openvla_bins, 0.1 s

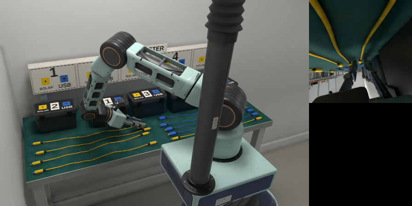R -72 94 1331, 68 24 69, -56 -45 70, 26. Camera 795, 4 -85 -52

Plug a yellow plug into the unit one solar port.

128 128 128 128 128 128 0
